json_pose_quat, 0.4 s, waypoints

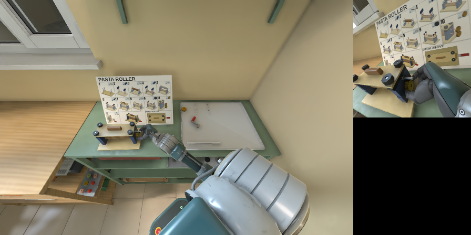R 516 -107 49, 53 66 -54, 78 -63 0, 15, tips 15 26 124, 15 67 125, 7 45 63, -10 42 56, -22 41 51. Base. Head -39 50. Camera 111 -52 619, 50 -40 -77, -63 -78 0
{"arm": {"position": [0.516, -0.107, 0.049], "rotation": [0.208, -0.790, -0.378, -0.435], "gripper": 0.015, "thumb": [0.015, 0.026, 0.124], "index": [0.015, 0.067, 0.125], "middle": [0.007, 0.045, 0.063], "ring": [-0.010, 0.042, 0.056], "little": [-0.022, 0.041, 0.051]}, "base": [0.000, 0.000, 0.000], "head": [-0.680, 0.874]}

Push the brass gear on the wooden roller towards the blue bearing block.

{"arm": {"gripper": 0.019, "thumb": [0.016, 0.023, 0.124], "index": [0.015, 0.070, 0.125], "little": [-0.021, 0.041, 0.051]}}
